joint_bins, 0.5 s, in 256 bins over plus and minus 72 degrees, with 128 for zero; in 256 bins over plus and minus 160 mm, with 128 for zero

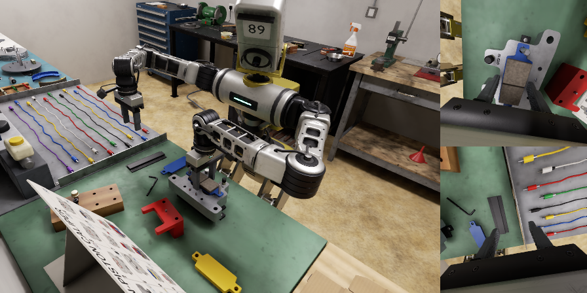R joints 109 75 -94 121 -78 100 47, 350 -311 148, -1 0 -100, 0 -100 0, 62. L joints 91 26 -87 119 92 -92 3, 332 46 87, 0 0 -100, 100 0 0, 58. Torso joints 362. Base. Camera 809 505 664, -63 -54 -56, -67 74 6

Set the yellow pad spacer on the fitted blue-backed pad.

128 128 128 128 128 128 128 143 135 134 137 124 139 120 119 133 128 128 128 128
